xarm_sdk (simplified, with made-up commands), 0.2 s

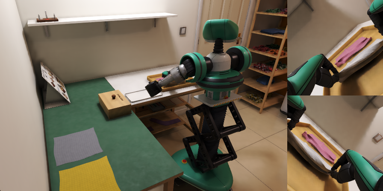R 515 -115 64, 38 0 -93, 92 12 37, 0, tips 12 34 125, 18 47 124, 7 45 63, -10 43 56, -22 42 51. L 520 95 67, 37 1 -93, -92 13 -37, 0, tips 12 -37 124, 17 -49 125, 7 -45 63, -10 -43 56, -22 -42 51. Base. Camera -938 1017 815, 80 -38 -47, -43 -90 0
right.set_servo_cartesian([514.7, -114.7, 64.1, 158.1, 2.6, 96.6])
right.set_gripper_position(0)
right.move_thumb(12.5, 34.5, 124.8)
right.move_index(17.8, 47.3, 124.4)
right.move_middle(6.7, 44.9, 62.9)
right.move_ring(-10.0, 42.9, 56.1)
right.move_little(-22.1, 41.8, 51.1)
left.set_servo_cartesian([519.8, 94.6, 66.7, -158.3, 3.2, -97.0])
left.set_gripper_position(0)
left.move_thumb(12.3, -36.7, 124.0)
left.move_index(17.0, -48.9, 124.9)
left.move_middle(6.7, -44.8, 62.9)
left.move_ring(-10.1, -42.7, 55.9)
left.move_little(-22.0, -42.2, 50.8)
base.move(0.0, 0.0, 0.0)

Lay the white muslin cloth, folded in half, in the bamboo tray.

right.set_servo_cartesian([504.6, -114.6, 57.8, 157.2, 2.7, 96.5])
right.move_thumb(16.8, 54.9, 117.8)
right.move_index(20.0, 30.6, 116.8)
right.move_middle(6.7, 45.0, 62.8)
right.move_ring(-10.1, 42.7, 56.2)
right.move_little(-21.7, 41.8, 51.1)
left.set_servo_cartesian([508.7, 94.9, 58.4, -157.4, 3.6, -97.0])
left.move_thumb(16.7, -54.5, 118.0)
left.move_index(20.6, -31.0, 116.9)
left.move_middle(6.7, -44.8, 62.8)
left.move_ring(-10.3, -42.9, 55.7)
left.move_little(-21.7, -42.2, 50.7)
base.move(0.0, -0.1, 0.0)
